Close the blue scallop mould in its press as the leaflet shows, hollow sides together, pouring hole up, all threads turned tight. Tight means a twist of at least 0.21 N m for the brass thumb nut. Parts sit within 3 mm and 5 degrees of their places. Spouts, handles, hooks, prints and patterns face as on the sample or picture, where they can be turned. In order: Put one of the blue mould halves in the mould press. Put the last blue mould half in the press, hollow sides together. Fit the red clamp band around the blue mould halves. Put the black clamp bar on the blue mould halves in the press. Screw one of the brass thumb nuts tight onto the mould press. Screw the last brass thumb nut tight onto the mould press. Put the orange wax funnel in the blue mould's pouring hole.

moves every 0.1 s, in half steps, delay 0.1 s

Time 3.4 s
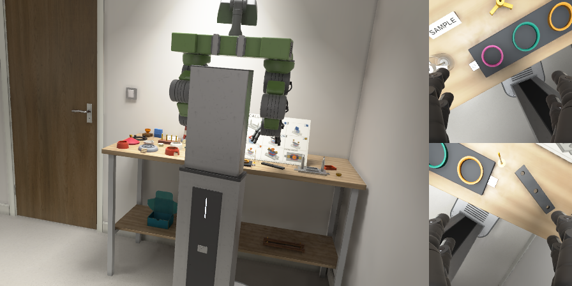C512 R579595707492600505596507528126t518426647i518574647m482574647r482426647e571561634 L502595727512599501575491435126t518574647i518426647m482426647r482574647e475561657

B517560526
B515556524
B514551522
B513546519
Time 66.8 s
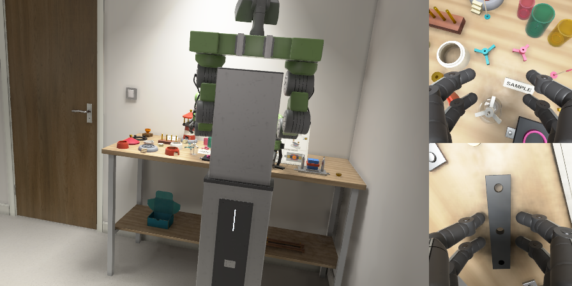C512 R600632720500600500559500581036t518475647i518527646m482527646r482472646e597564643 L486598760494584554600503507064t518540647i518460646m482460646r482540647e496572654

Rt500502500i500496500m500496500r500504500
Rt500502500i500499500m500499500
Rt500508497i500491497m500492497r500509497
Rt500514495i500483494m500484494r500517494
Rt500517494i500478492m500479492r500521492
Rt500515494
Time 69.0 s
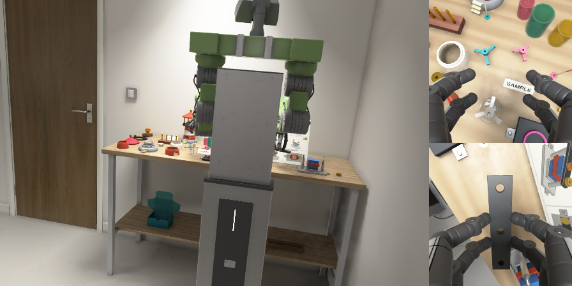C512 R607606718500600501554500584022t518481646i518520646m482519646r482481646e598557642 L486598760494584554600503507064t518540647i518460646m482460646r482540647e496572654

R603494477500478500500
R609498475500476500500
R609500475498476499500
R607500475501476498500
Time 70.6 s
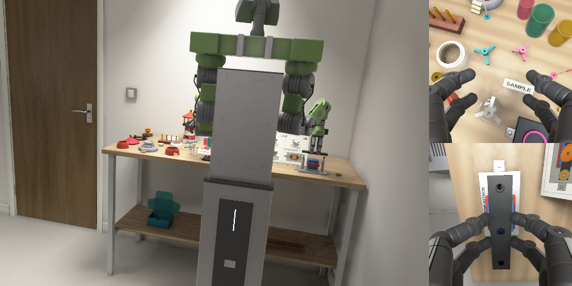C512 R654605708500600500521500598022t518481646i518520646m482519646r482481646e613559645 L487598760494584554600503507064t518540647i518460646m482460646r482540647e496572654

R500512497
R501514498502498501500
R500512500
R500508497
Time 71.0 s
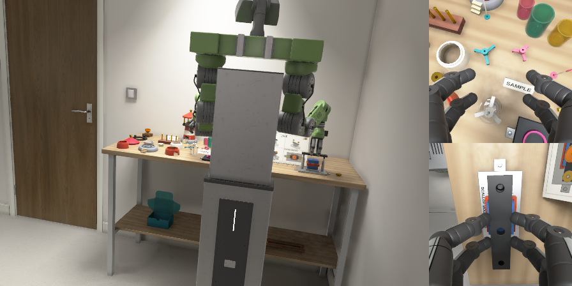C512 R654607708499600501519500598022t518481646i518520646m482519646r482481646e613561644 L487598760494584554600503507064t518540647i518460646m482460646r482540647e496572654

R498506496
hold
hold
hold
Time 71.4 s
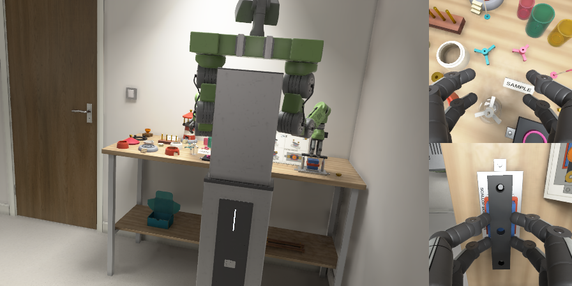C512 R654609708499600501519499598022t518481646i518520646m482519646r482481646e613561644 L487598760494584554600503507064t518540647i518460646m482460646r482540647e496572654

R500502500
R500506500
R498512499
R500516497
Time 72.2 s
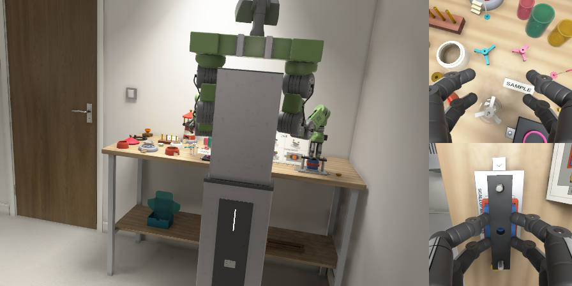C512 R654613708499600501519499598022t518481646i518520646m482519646r482481646e613563644 L486598760494584554600503507064t518540647i518460646m482460646r482540647e496572654

hold
Rt500507498i500489497m500489497r500510497
Rt500501500i500499500m500499500r500501500
R500500497t500499500i500501500m500501500r500499500
Rt500499500i500501500m500501500r500499500
Rt500498500i500502500m500502500r500498500
Rt500497500i500502500m500502500r500497500
Rt500495500i500505500m500505500r500494500
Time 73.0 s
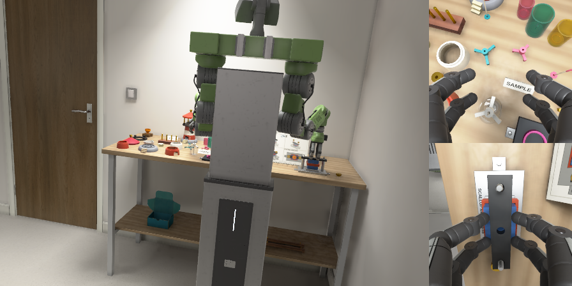C512 R654613708499600501519499598028t519478647i518523647m482522647r482479646e613563644 L487598760494584554600503507064t518540647i518460646m482460646r482540647e496572654

Rr500493501
Rt500497500
Rr500499500
hold
hold
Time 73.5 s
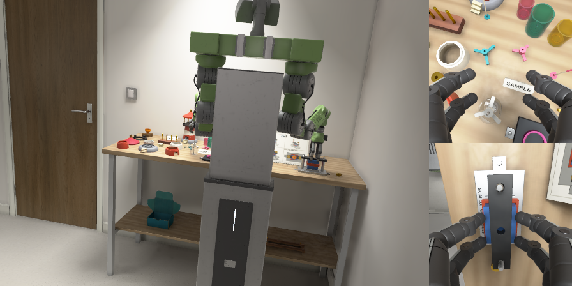C512 R654613708499600501519499598038t519473647i518527647m482527647r482473646e613564644 L487598760494584554600503507064t518540647i518460646m482460646r482540647e496572654

hold
R498492499
R501486498
R504476498501498498500e504498505 Le500498503
R509470494500496500500
R524466491500492500500
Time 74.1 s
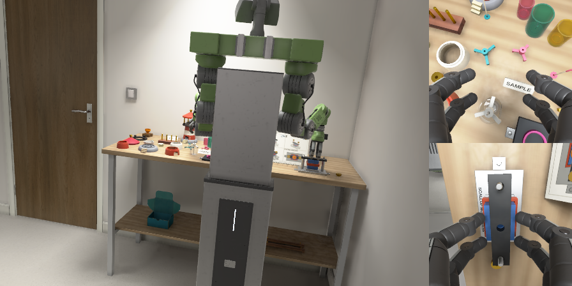C512 R655611708500600501518499598038t519473647i518527647m482527647r482473646e613563644 L487598760494584554600503507064t518540647i518460646m482460646r482540647e496572654

R544464485500486500500t500503500i500497500m500497500r500502500
R567472478500476500500t500505500i500495500m500495500r500504500
R583480473500468500500m500496500r500504500
R596492470498464499500t500503499i500495499m500496499r500504499
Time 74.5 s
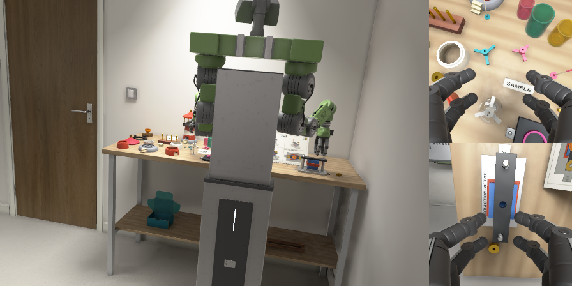C512 R663604706499600501508499600033t519476647i518525647m482524647r482475646e618560646 L486598760494584554600503507064t518540647i518460646m482460646r482540647e496572654

R601500469500464497500t500508498i500489497m500489497r500511498
R593514470500468497500t499500500i500499500m500500501r500501500
R577526475500472497500t500498501i500503501m500503501
R552542482500480497500
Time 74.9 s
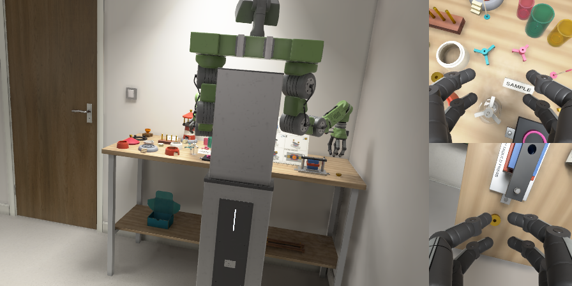C512 R685605699499600500481500598021t518481646i518518646m482518646r482481646e631560648 L487598760494584554600503506064t518540647i518460646m482460646r482540647e496572654

R532552487501488498500r500498501
R515556494501494498500
R504550498
R497538498
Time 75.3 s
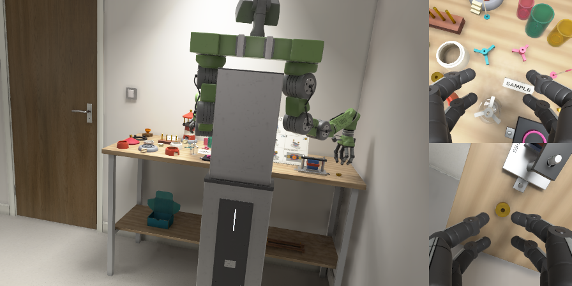C512 R692616698499600500473499596027t518478647i518522647m482522647r482478647e633565648 L487598760494584554600503506064t518540647i518460646m482460646r482540647e496572654

R497524498
R497510498
R498502499
hold
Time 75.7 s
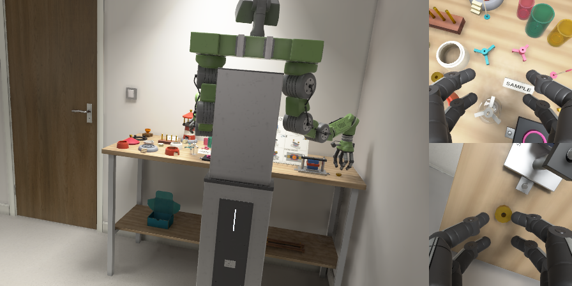C512 R692620697500600500473500596027t518478647i518522647m482522647r482478647e633566648 L487598760494584554600503507064t518540647i518460646m482460646r482540647e496572654

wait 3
R496498499
hold
R496498499
hold
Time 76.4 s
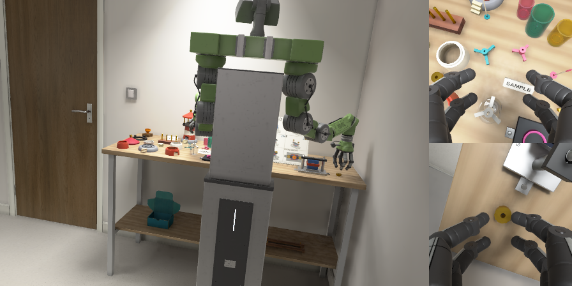C512 R691621698500600500473500596027t518478647i518522647m482522647r482478647e632566648 L487598760494584554600503507064t518540647i518460646m482460646r482540647e496572654

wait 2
R496506499e497494500 Le501490498
R493516500
R492528501
R492536501498500499500
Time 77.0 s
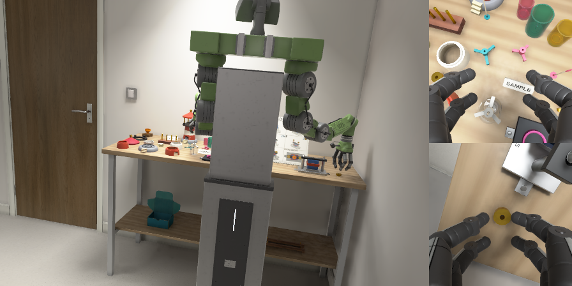C512 R691622698500600500473499596027t518478647i518522647m482522647r482478647e632566648 L487598760494584554600503507064t518540647i518460646m482460646r482540647e496571654

R493534502
R496530499
R497522498
R497512498
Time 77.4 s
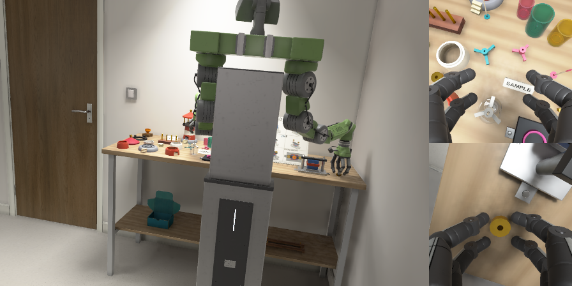C512 R690630698500600499473501596027t518478647i518522647m482522647r482478647e631569648 L487598760494584554600503507064t518540647i518460646m482460646r482540647e496571653

R498504499
hold
R500498497
hold
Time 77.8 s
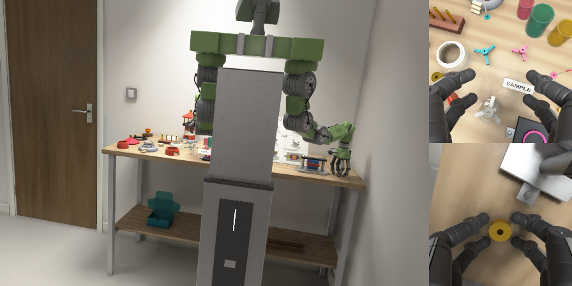C512 R690631698500600500473500596027t518478647i518522647m482522647r482478647e631569648 L487598760494584554600503507064t518540647i518460646m482460646r482540647e496571653

Rt500503500i500497500m500497500r500503500
Rt500505500i500495500m500495500r500505500
Rt500506500i500495500m500495500r500505500
Rt500505500i500495500m500495500r500505500
Rt500505500i500495500m500495500r500505500
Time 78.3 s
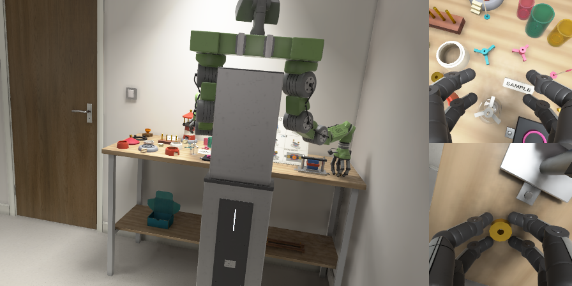C512 R690631698500600500473500596017t518484647i518517647m482518647r482482647e631569648 L487598760494584554600503507064t518540647i518460646m482460646r482540647e496571653

Rt500505500i500495500m500495500r500505500
Ri500495500m500495500r500505500
Rt500503499i500496499m500496499r500504499
Rt500504498i500494498m500495498r500506498
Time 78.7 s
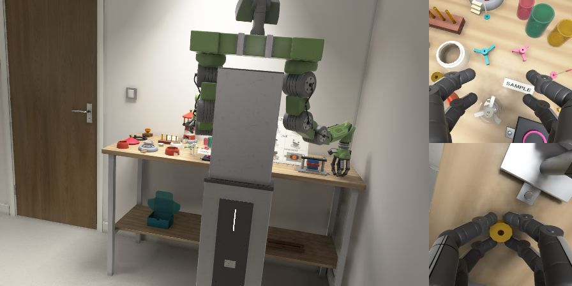C512 R690631698500600500473500596006t518489647i518512647m482512647r482488647e631569648 L487598760494584554600503507064t518540647i518460646m482460646r482540647e496571653

Rt500504498m500495498
Rt500504499i500494498m500495498r500505498
Rt500504499i500495498m500495498
Rr500505498
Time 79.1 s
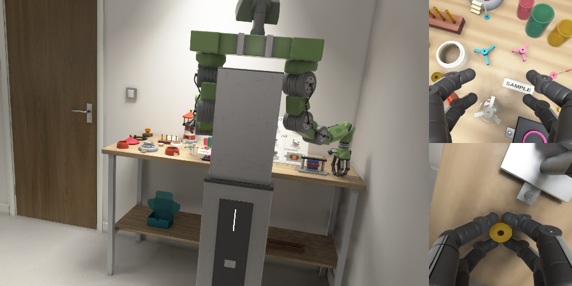C512 R690631698500600500473500596003t519491646i518510646m482511646r482490646e631569648 L487598760494584554600503507064t518540647i518460646m482460646r482540647e496571653

Ri500495498m500495498
R498492499
R498486499
R497474498t500504498m500495498r500505498
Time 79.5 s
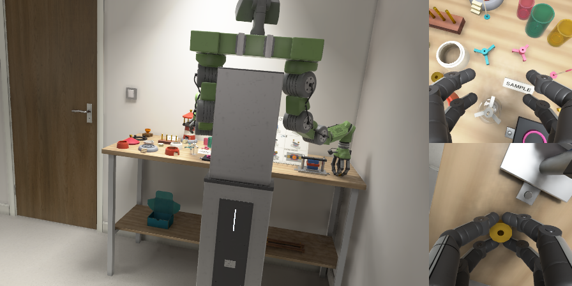C512 R690631698500600500473500596003t519491646i518510646m482510646r482490646e631569648 L487598760494584554600503507064t518540647i518460646m482460646r482540647e496571653

R497462498
R498442499i500494498m500494498
R498428499t499504498i500493497r500506497
R496420499500498500500m500493498
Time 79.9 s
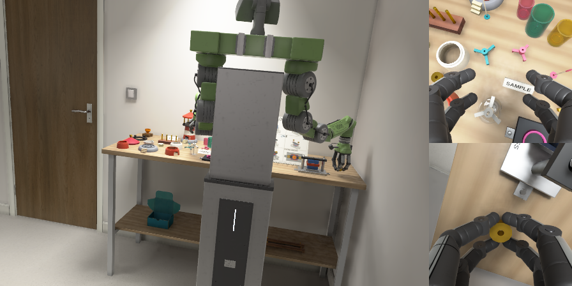C512 R689620698501600500473500596002t519492646i518510646m482510646r482491646e631565648 L487598760494584554600503507064t518540647i518460646m482460646r482540647e496571653

R492420501500496500500r500506498
R482426504500490500500
R471438508499484502500
R456458512499476502500
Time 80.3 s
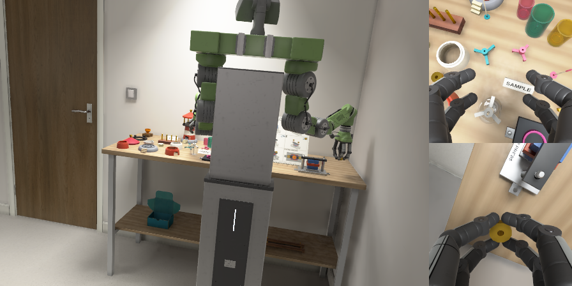C512 R687607699501600500469500595002t518492646i518509646m482509646r482491646e631560648 L487598760494584554600503507064t518540647i518460646m482460646r482540647e496571653

R448472516499470502500
R439486517499466502500
R438490518502464501500
R445496516502468501500e476514499 Le500498503
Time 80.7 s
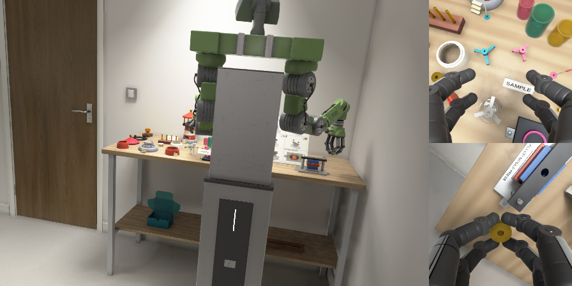C512 R677602703500600500449500586002t518492646i518509646m482509646r482491646e626558648 L487598760494584554600503507064t518540647i518460646m482460646r482540647e496571653

R456496512500474500500
R471496508499482502500
R482498504499486502500
R492500501500468500500e497496500
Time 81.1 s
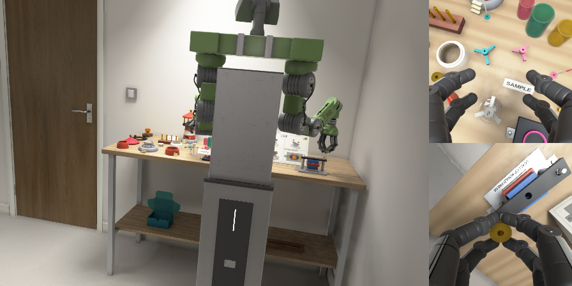C512 R669601705500600500435500576002t518492646i518509646m482509646r482491646e621560648 L487598760494584554600503507064t518540647i518460646m482460646r482540647e496571653

R496500499502444501500
R497498498502424501500e502500501
R500498497500412500500e503500502
R500496497500406500500
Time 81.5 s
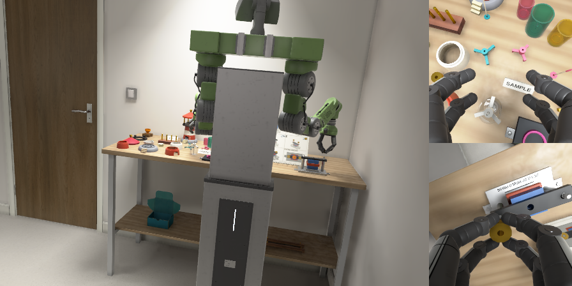C512 R668602705500600500410499544002t518492646i518509646m482509646r482491646e621560648 L487598760494584554600503507064t518540647i518460646m482460646r482540647e496570653

R500496497500404500500e500496503 Le500502503
R498498499500404500500
R498500499500404500500e499498502 Le500502503
R498498499501404498500
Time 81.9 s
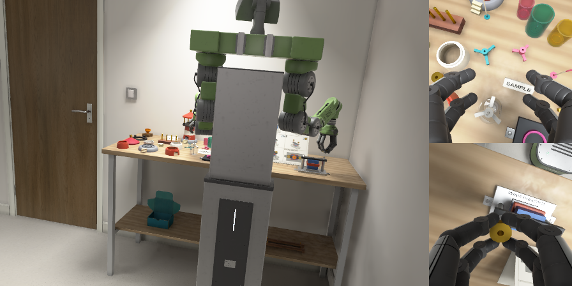C512 R668601706499600500403499478002t518492646i518509646m482509646r482491646e621560648 L487598760494584554600503507064t518540647i518460646m482460646r482540647e496570653

R498498496501406498500
R498498496500414500500
R500498497500428500500
R500498500500458500500
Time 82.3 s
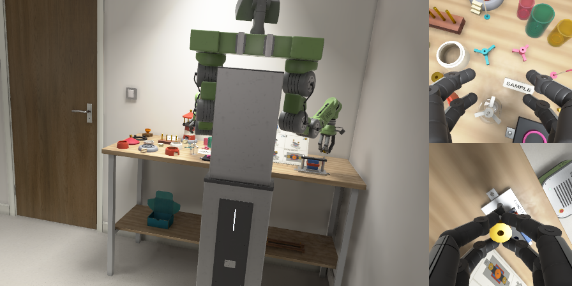C512 R668601705500600500434500424002t518492646i518509646m482509646r482491646e621562648 L487598760494584554600503507064t518540647i518460646m482460646r482540647e496571653

R498498499500484500500
hold
hold
R500504497
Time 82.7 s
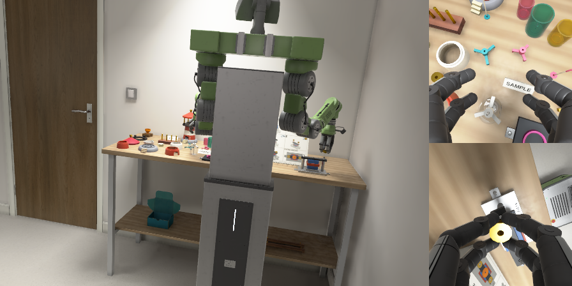C512 R668601706500600500445500417002t518492646i518509646m482509646r482491646e622562649 L487598760494584554600503507064t518540647i518460646m482460646r482540647e496571653

R500510497
R500518497501500498500
R500522497
R500524497
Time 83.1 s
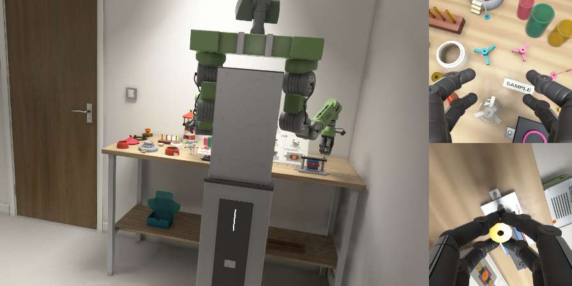C512 R668604705500600500445500417002t518492646i518509646m482509646r482491646e621564648 L487598760494584554600503507064t518540647i518460646m482460646r482540647e496571653

R500522497
R498516499
R497512498
R497508498
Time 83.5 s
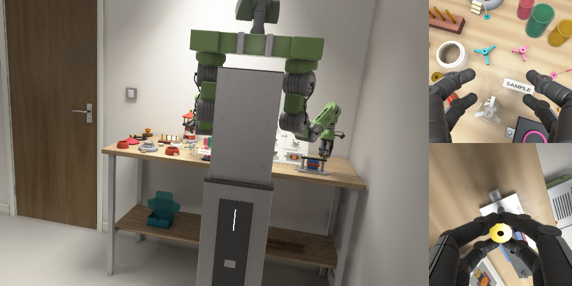C512 R668608705500600500445500417001t518492646i518509646m482509646r482491646e621567648 L487598760494584554600503507064t518540647i518460646m482460646r482540647e496571653

R498506499
hold
hold
R500500497500542500500t500505498r500507497
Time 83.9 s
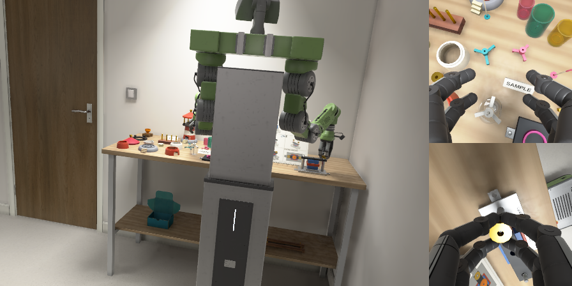C512 R668609705500600500445500417001t518492646i518508645m482509646r482491646e621568648 L487598760494584554600503507064t518540647i518460646m482460646r482540647e496571653

R500500497500586500500i500493497m500493497
R500500497500608500500
R500500497500610500500
R500500497500610500500r500507497
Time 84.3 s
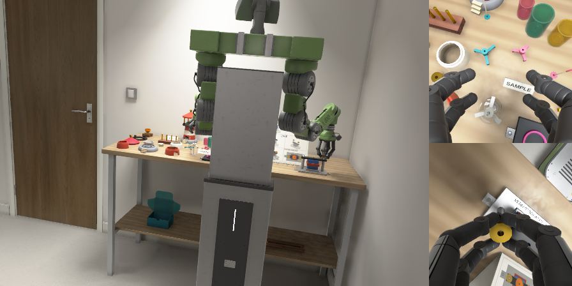C512 R668609705500600500408500460000t519492646i518508645m482509646r482491646e620565647 L487598760494584554600503507064t518540647i518460646m482460646r482540647e496571653

R498500499500610500500
R498498499500610500500
R500498497500610500500
R500500497500612500500
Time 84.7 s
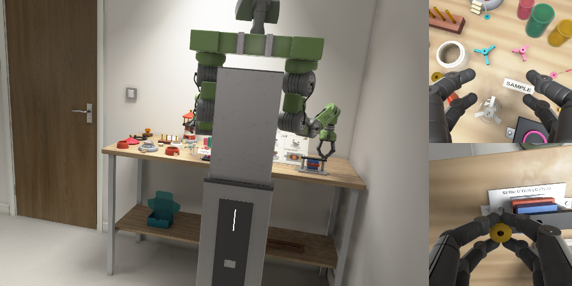C512 R668609705500600500407500536000t519492646i518508645m482509646r482491645e620561647 L487598760494584554600503507064t518540647i518460646m482460646r482540647e496571653

R500500497500612500500e500488500
R498498499500610500500
R501498498500610500500
R500500497500610500500
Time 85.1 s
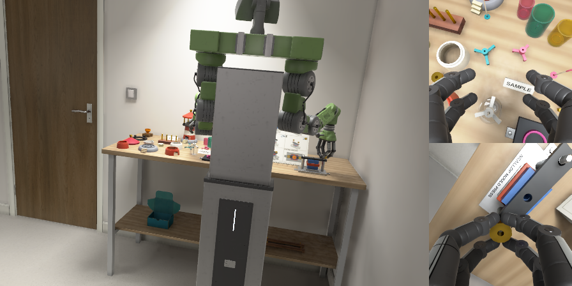C512 R668609705500600499459501591000t519492646i518508645m482509646r482491645e620558646 L487598760494584554600503507064t518540647i518460646m482460646r482540647e496571653

R500498497500610500500
R500498497500610500500
R501498498500610500500
R500498497501610498500
